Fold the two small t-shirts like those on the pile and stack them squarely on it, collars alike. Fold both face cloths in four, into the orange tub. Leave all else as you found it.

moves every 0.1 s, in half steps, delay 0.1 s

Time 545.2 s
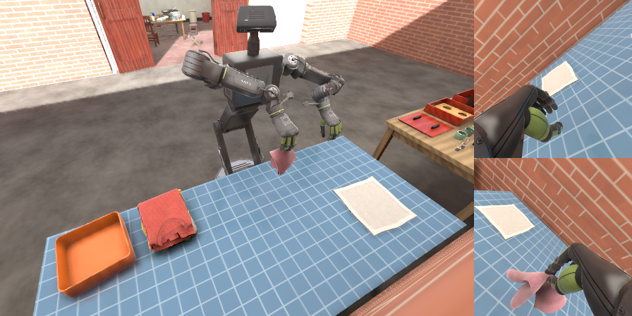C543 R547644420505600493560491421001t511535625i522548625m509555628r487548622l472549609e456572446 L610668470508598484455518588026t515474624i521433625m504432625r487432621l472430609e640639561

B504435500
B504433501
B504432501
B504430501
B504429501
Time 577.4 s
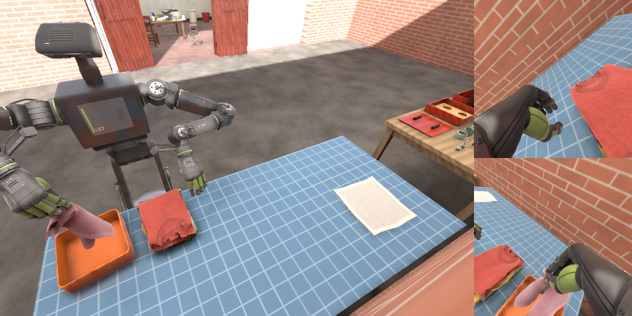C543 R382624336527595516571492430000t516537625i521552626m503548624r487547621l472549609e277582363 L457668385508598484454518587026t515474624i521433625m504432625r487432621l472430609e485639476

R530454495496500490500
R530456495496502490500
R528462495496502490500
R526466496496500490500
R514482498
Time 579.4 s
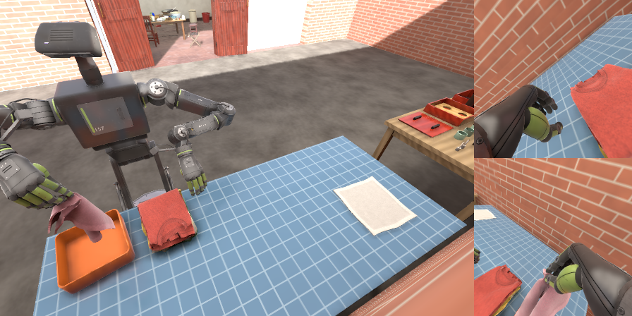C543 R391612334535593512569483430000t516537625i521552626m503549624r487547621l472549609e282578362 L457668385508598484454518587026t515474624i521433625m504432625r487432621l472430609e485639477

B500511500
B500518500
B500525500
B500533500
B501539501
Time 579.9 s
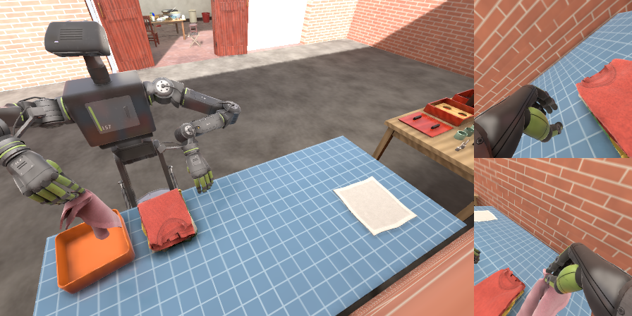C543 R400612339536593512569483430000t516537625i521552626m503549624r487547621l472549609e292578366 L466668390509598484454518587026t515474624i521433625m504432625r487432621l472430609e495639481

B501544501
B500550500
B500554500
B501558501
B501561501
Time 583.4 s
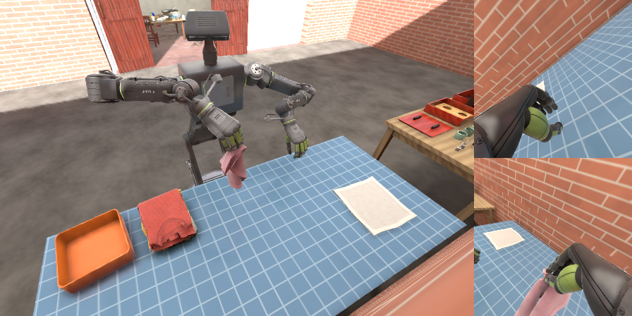C543 R501612388535593513570483431000t516537625i521552626m503549624r487547621l472549609e392578415 L566668439508598484453518587026t515474624i521433625m504432625r487432621l472430609e594639531

hold
hold
hold
hold
hold
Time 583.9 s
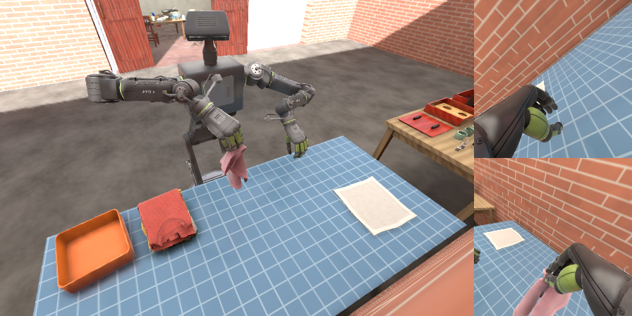C543 R501612388535593513570483431000t516537625i521552626m503549624r487547621l472549609e392578415 L566668439508598484453518587026t515474624i521433625m504432625r487432621l472430609e594639531

hold
hold
hold
hold
hold
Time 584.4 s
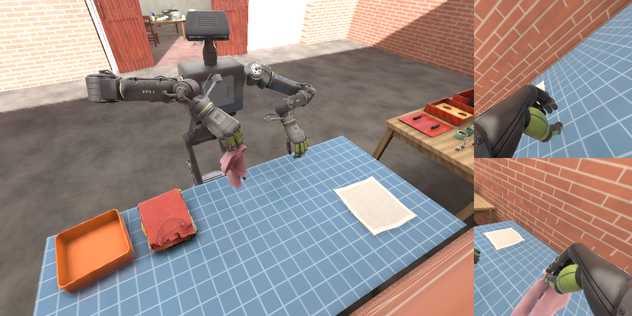C543 R501612388535593513570483431000t516537625i521552626m503549624r487547621l472549609e392578415 L566668439508598484453518587026t515474624i521433625m504432625r487432621l472430609e594639531

hold
hold
hold
hold
hold
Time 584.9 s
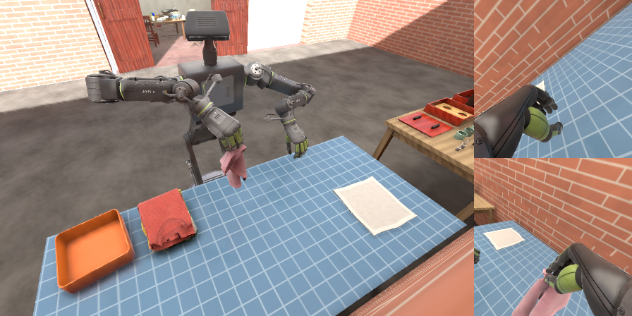C543 R501612388535593513570483431000t516537625i521552626m503549624r487547621l472549609e392578415 L566668439508598484453518587026t515474624i521433625m504432625r487432621l472430609e594639531

hold
hold
hold
hold
hold
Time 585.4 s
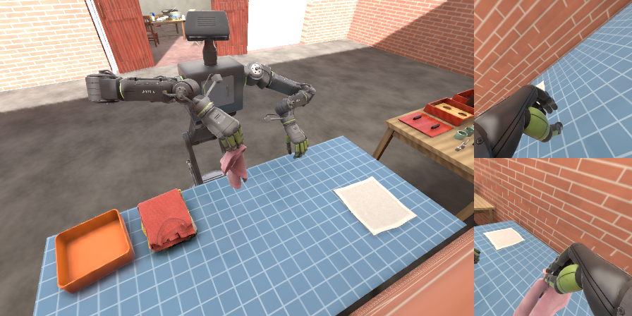C543 R501612388535593513570483431000t516537625i521552626m503549624r487547621l472549609e392578415 L566668439508598484453518587026t515474624i521433625m504432625r487432621l472430609e594639531

hold
hold
hold
hold
hold
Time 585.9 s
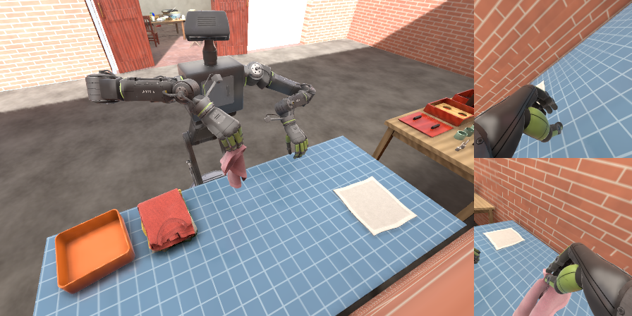C543 R501612388535593513570483431000t516537625i521552626m503549624r487547621l472549609e392578415 L566668439508598484453518587026t515474624i521433625m504432625r487432621l472430609e594639531

hold
hold
hold
hold
hold
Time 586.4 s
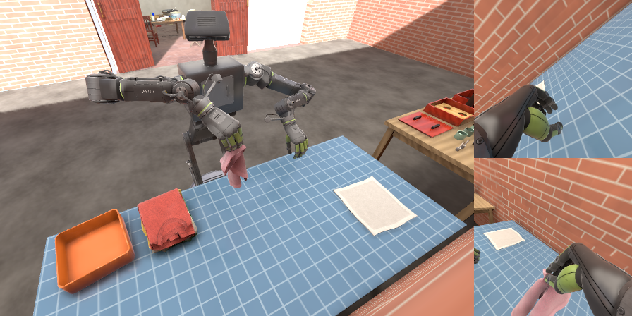C543 R501612388535593513570483431000t516537625i521552626m503549624r487547621l472549609e392578415 L566668439508598484453518587026t515474624i521433625m504432625r487432621l472430609e594639531

hold
hold
hold
R509502503500496502500 L505500503500502500500
R519502503500490502500 L511498506500504500500
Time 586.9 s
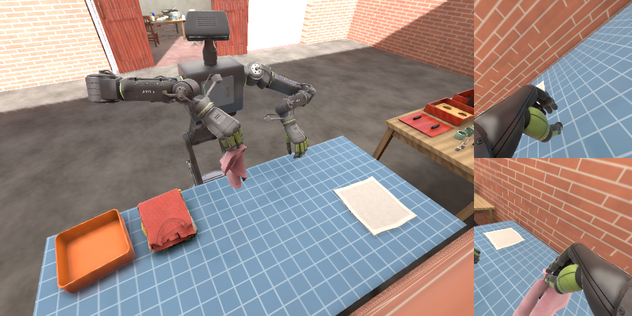C543 R502612388535593513571483431000t516537625i521552626m503549624r487547621l472549609e393578415 L567668439508598484454518587026t515474624i521433625m504432625r487432621l472430609e594638532

R525504504501488504500 L515496508500506500500
R525504504501488504500 L515496508500506502500
R527504502500488502500 L516496510502506502500
R527506502498488502500 L513498508502506500500
R527506504499486504500 L515498508500506500500
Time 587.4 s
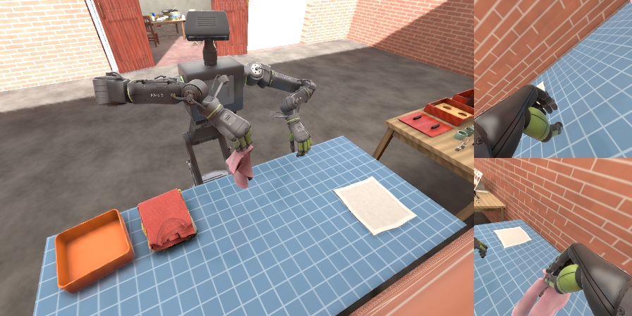C543 R509613389530594517579486440000t517537625i521552626m503548624r487547621l472549609e401579411 L571667441507599485459517590026t515474624i521433625m504432625r487432621l472430609e595634537

R527506506501486504500 L515496508500506500500
R529508503498486502500 L518496509502506500500
R529508503498486502500 L517496507502506500500
R529508505499486504500 L515496508500508502500
R531510505499486504500e537500494 L517496507500508502500
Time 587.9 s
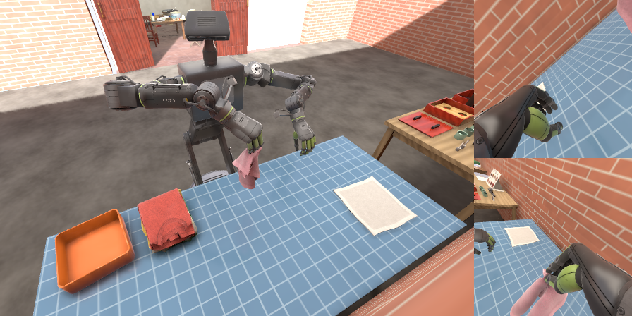C543 R517615390524595520587489451000t517537625i521552626m503548624r487547621l472549609e410581408 L576666443506599486464516592026t515474624i521433625m504432625r487432621l472430609e596629543

R533510505498486502500 L517498507502506500500
R533512505496486503500 L517498507502506500500
R534512507496484503500 L517498507502508502500
R534514507496484503500 L518496509502508502500
R536514506496484503500 L517496507500508500500
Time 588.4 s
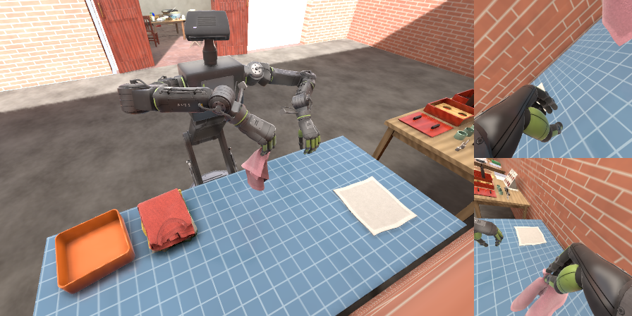C543 R527618391518596520593490464000t517537625i521552626m503548624r487547621l472549609e422583407 L581665445504599487471513595026t515474624i521433625m504432625r487432621l472430609e596625547

R536514506496484503500 L519496507500508500500
R538514508496484501500 L519496507502508500500
R538516508496484501500 L519496507502508500500
R538516508496484501500 L517498507502508500500
R540516508496484501500 L519498507502508500500
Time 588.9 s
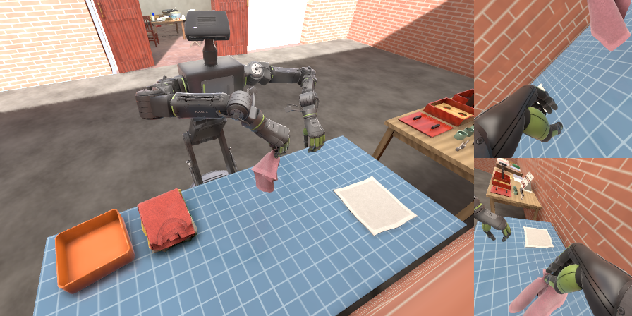C543 R537622393513597520597491479000t517537625i521552626m503548624r487547621l472549609e435588406 L586664447503599488478512597026t515474624i521433625m504432625r487432621l472430609e596622551

R542518507496484501500e554514507 L519496507502508500500
R544518509494482501500e559514511 L519498505502508502500
R550522510494480499500e565516515 L519498505502510502500
R555524511494480499500e570520521 L519498505502510500500
R555526513493480497500 L519500507502508500500
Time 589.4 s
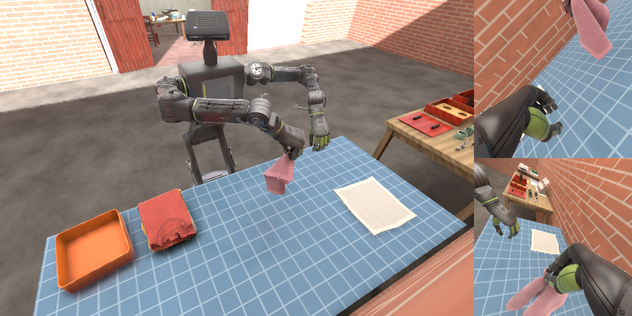C543 R551628395510598517600491497000t518537625i521552626m504548624r487547621l472549609e452593410 L592663448501600490487510599026t515474624i521433625m504432625r487432621l472430609e595620552

R555526513493480497500 L517500507502508500500
R555530511493482497500 L519500507502508500500
R551532512495482497500 L519500505502508500500
R542532509495484495500 L521500505504510499500
R534532509493486495500 L521500505504510501500
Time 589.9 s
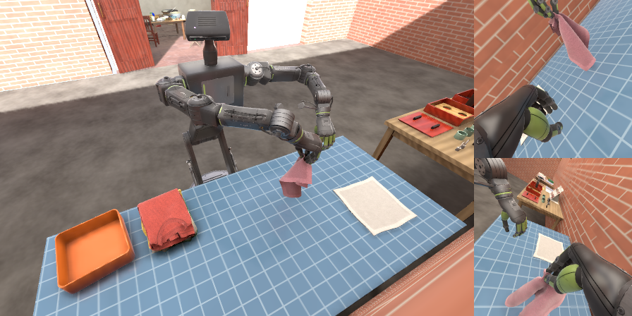C543 R565636398510598514598488515000t518537625i521552626m504548624r487547621l472549609e472601421 L598663449501600493495507600026t515474624i521433625m504432625r487432621l472430609e595620552

R521530505493488495500 L521500505504508499500
R509530505495492495500 L521500505504508499500
R492526499495494493500 L521500505504508499500
R477526496494496489500 L519498503504508499500
R475518496496498490500 L510498500502506500500
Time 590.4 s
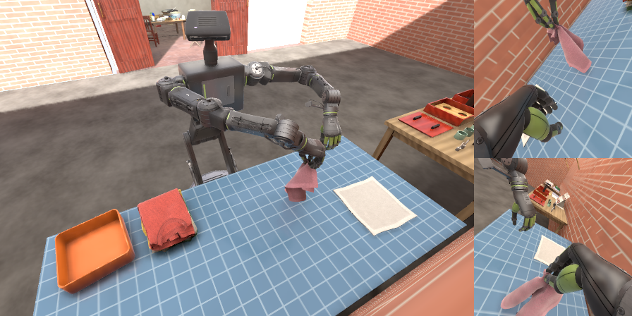C543 R567644398515598510596483523000t518537625i521552626m504548624r487547621l472549609e471606419 L605663451500600496503504600026t515474624i521433625m504432625r487432621l472430609e596621550

L502500502
R497500505
hold
hold
R473514496499500492500 L508500501502504500500
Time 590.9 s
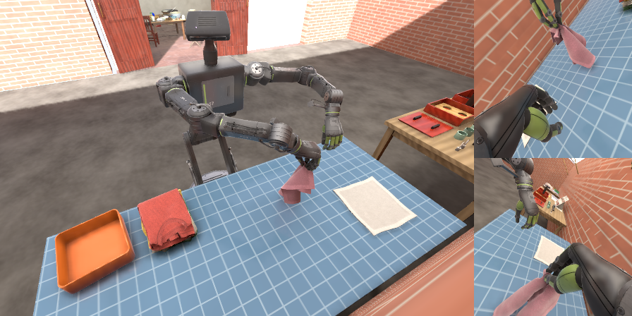C543 R566645398517598509595481524000t518537625i521552626m504548624r487547621l472549609e468607416 L605663451500600497504503600026t515474624i521433625m504432625r487432621l472430609e596621550

R451528496497498484500e414524447 L519502503504508499500
R436534492499498482500e400528450 L518500501504508499500
R434532495501498482500 L516500499502508500500
R440532496501498484500 L514500500502510500500
R446530495502500488500 L512500498502510500500
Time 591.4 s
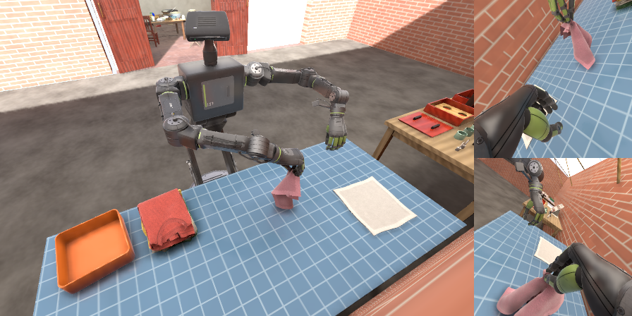C543 R552653397532594509591467525000t518537625i521552626m503548624r487547621l472549609e444615405 L610663451500600499512501599026t515474624i521433625m504432625r487432621l472430609e596623547

R448532494502500489500 L507500495502510500500
R450532494502500489500 L505500493502508500500
R450532494502500489500 L501498492500508498500
R453532496502500489500e447534501 L496500490500510498500
R453532496503498491500e452532504 L494500489500510500500
